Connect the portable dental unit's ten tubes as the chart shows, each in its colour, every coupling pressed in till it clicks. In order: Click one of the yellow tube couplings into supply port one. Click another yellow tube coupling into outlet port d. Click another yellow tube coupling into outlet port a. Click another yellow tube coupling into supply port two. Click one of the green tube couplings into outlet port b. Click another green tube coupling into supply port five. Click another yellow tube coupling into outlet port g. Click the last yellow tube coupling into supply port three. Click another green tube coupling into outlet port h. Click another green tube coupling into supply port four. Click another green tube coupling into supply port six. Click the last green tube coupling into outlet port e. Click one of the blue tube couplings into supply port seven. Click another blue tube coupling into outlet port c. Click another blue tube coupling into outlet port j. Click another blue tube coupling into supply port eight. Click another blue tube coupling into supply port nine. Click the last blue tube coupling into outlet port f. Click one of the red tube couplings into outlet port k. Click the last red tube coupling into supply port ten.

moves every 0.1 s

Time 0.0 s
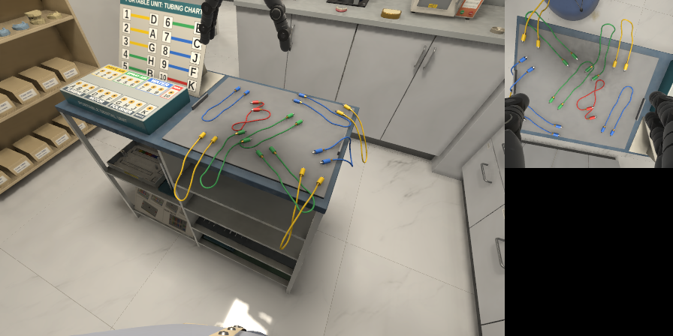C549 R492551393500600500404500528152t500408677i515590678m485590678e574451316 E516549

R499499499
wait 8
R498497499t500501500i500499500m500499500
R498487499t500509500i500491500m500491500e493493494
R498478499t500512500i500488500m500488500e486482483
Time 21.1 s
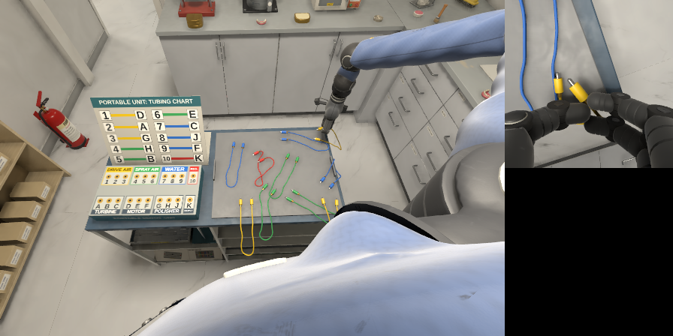C559 R580712437500600500538500592000t500490658i515507660m485505659e638561368 E475558

hold
hold
Rt500502499
Ri500497499
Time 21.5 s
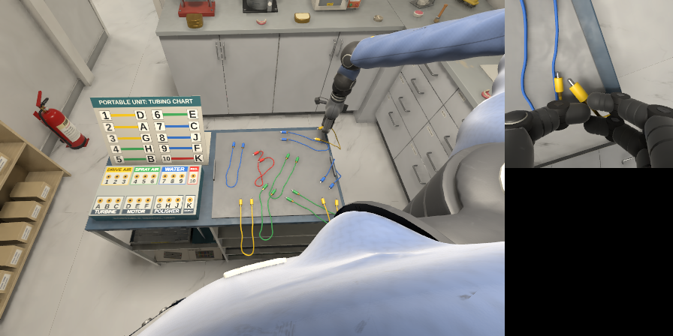C559 R581711436500600500538500592000t500490658i515507660m485505659e638561368 E475558

hold
hold
R500497497
hold
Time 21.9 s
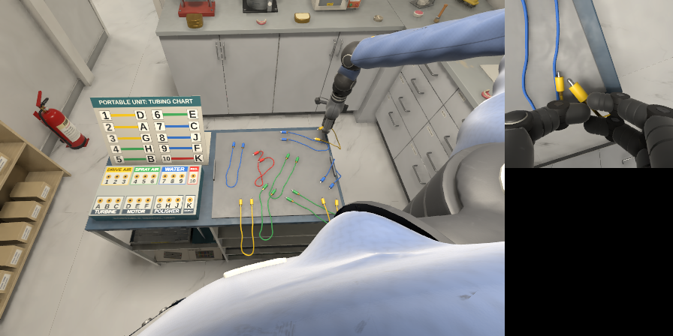C559 R581711436500600500538500592000t500490658i515507660m485505659e638560368 E475558

hold
hold
hold
R499485499
R499467499500499500500e506488496
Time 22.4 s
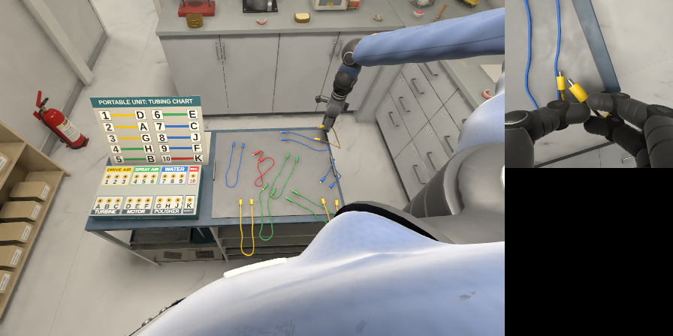C559 R581707436500600500538500592000t500490658i515507660m485505659e639560367 E475558

R497442497500494502500e515479488
R494422495500488504500e522476481
R491413492501479510500e530480468
R487412490504471516500e537487459
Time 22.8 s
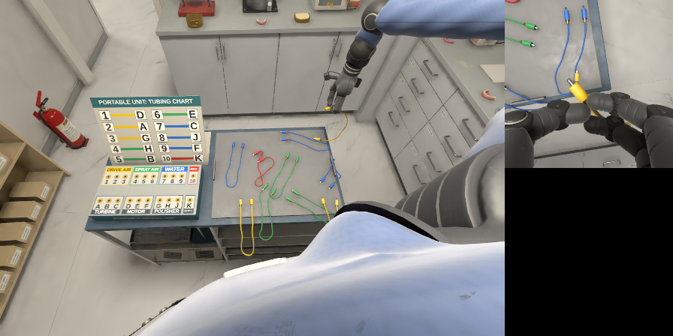C559 R578673434488599502515500599000t500490658i515507660m485505659e651550356 E475558

R486410489508466519500e537492454
R484407488511464520500
R483405488514463518500
R483404489518463516500
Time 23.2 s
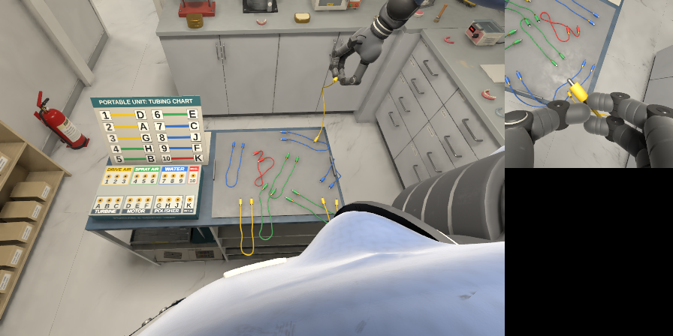C559 R570632430460591507464477590000t500490658i515507660m485505659e666548336 E475558

R486405491521465512500
R490408493523466509500
R480423488522466505500
R464443480519466502500
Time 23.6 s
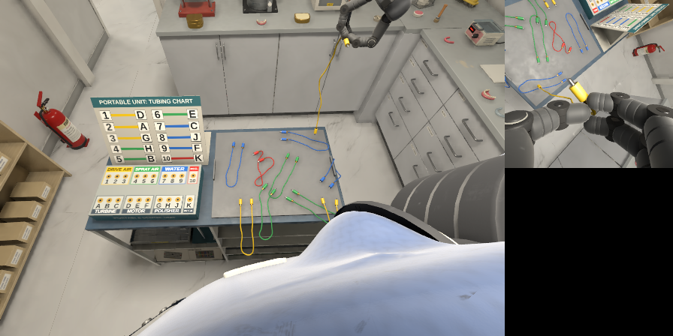C559 R562597425446583512430448549000t500490658i515507660m485505659e671548328 E475558

R445467473517465500500
R431486466515465499500
R425496461514465499500
R425498460513464500500e478483532
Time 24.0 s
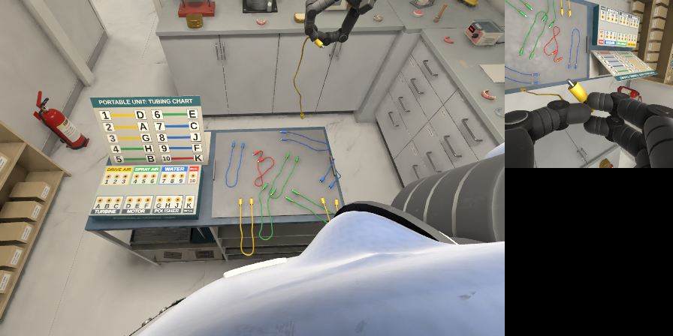C559 R534591410444583502417444495000t500491658i515506660m485505659e665544338 E475558

R426498460513464501500e473478535
R420497457514461502500t500503498i500497498m500499499e466476542
R422498459512463503500m500498499e461480544
R425499461511464504500t500503498i500497498e456481544
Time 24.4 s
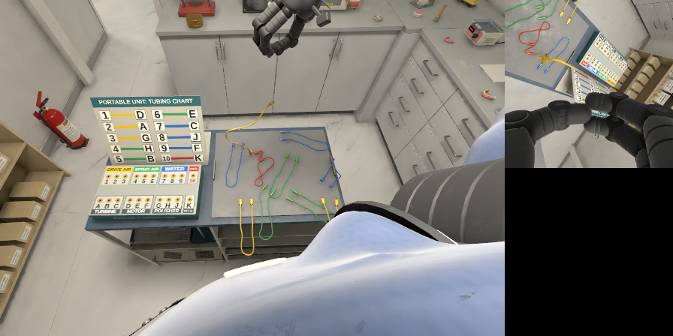C559 R501591393446583487436449443000t500492657i515505659m485505659e650533357 E475558

R428499462511466504500t500504498m500497499e453481543
R431498464511467505500e449483541
R433498464509470505500i500497499e446485539
R434499464505475504500e442485537
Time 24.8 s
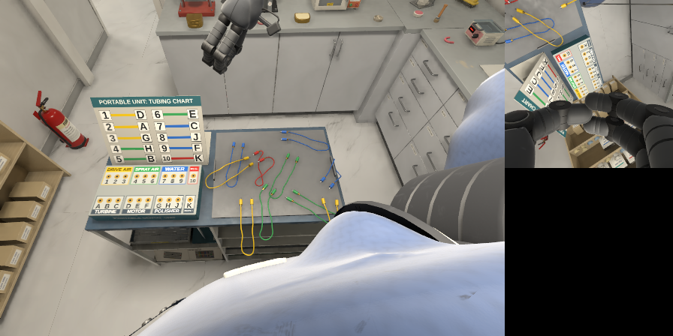C559 R472591377450583474473457414000t500492657i515505659m485504659e626524376 E475558

R435499465502481502500i500498499m500498499e438488535
R435498466499488500500t500500501i500501500m500501500e435491532
R434500466496493498500m500501501e431492529
R436508466495496497500e431498526
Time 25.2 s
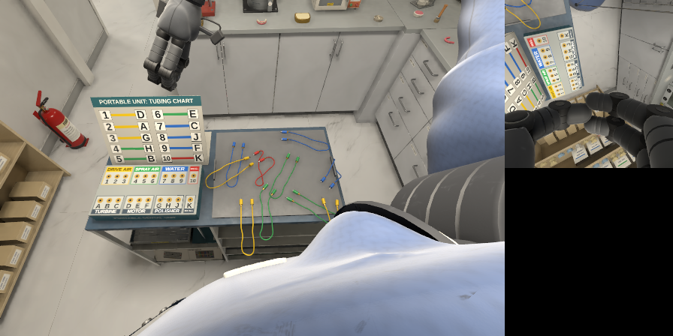C559 R444592362458583464488455411000t500492658i515506660m485505659e595517391 E475558

R441517469495498498500e436508521
R460533479497500502500e464522514
R477546490500502506500
R473553497501503508500
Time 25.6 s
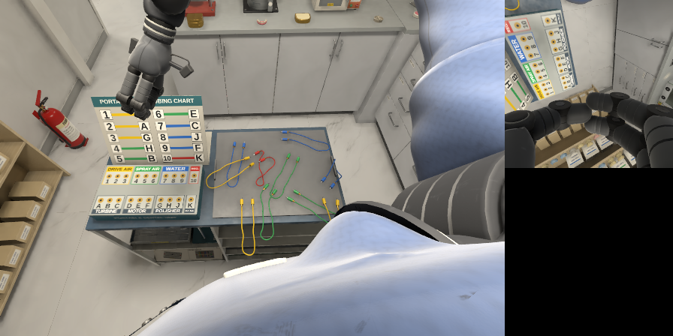C559 R428608355456581461489452413000t500492658i515506660m485506660e577524398 E475558

R457556499501503509500
R440556500502503508500e458546512
R430554500502503508500e450544509
R426552499502503508500e446545506
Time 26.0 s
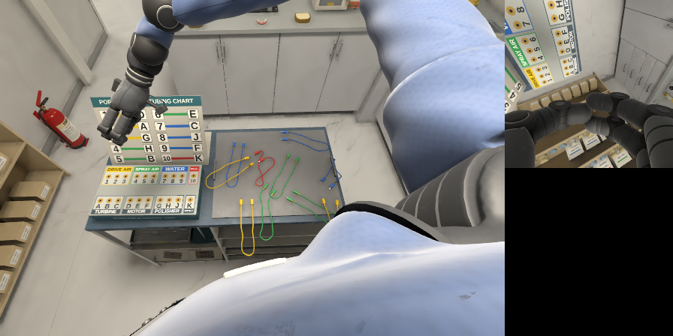C559 R400632355446576463493452412000t500492658i515506660m485506660e556542402 E475558

R428551500503504509500e449547501
R429551501504504510500e451550497
R429555502504504511500e449557492
R429557508504505511500e451558488
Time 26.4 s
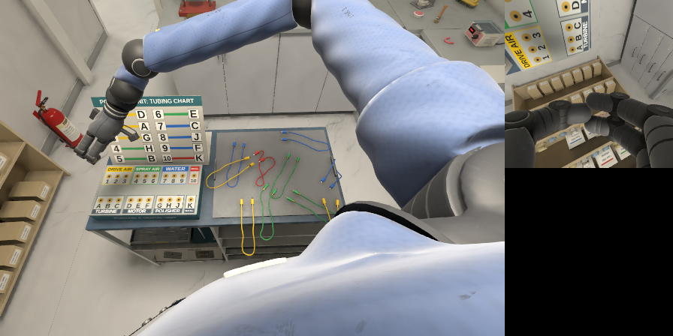C559 R369656357435569468496455411000t500492658i515506660m485506660e532564401 E475558

R432557515504505511500e455557484
R446557519504505512500e469558483
R464555519504505512500e484555483
R482549514503504508500e491545485
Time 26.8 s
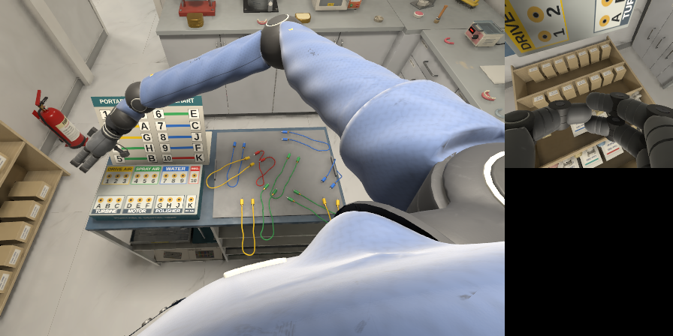C559 R348680364424560474498458409000t500492658i515506660m485506660e517586394 E475558

R492541509502503504500e493533488
R497533503e494526490
R499524499e496517493
R500512499e498510496
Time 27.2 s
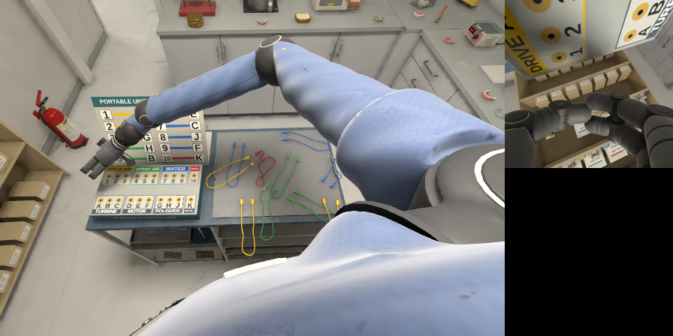C559 R347692366423559476498459409000t500492658i515506660m485506660e514596390 E475558

R500504500
hold
hold
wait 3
R499500499
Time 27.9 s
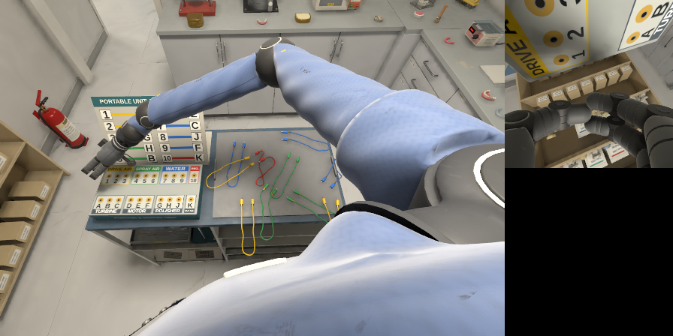C559 R347693367422559476497459409000t500492658i515506660m485506660e514597390 E475558

hold
hold
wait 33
R500481498499501499500
R500460498498502498500
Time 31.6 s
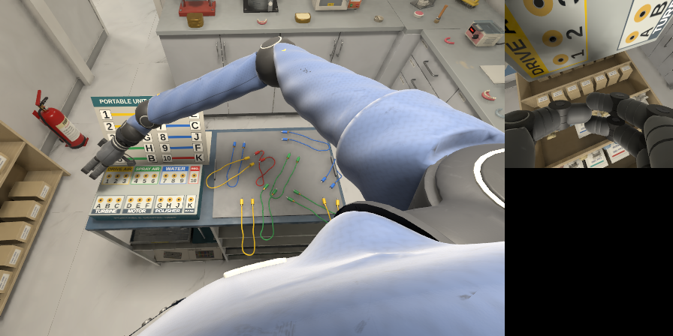C559 R347690366423559476496459409000t500492658i515506660m485506660e515595390 E475558

R499442499496504496500e503465512
R499432498494506493500e499458512
R498421499493507492500e499451512
R499416498493507492500e496449510
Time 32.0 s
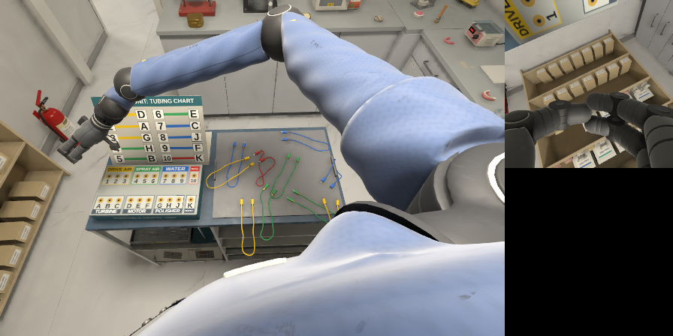C559 R347661366425563478485452413000t500492658i515506660m485506660e516578396 E475558

R498414498493507491500e493447507
R498413498493507491500e490446504
R498413498493508491500e490444502
R500414499493508492500e491443500
